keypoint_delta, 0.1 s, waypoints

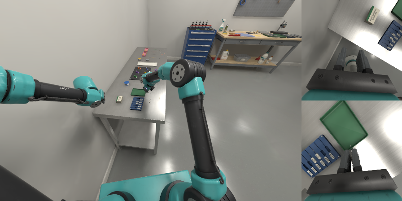R -40 583 727, -35 89 31, 58 -6 82, 8. L -332 464 466, -10 91 40, 97 0 23, 30. Camera 654, 0 70 71, 100 0 0

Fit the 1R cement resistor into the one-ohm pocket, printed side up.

R457505416492498488477497485 L500500500
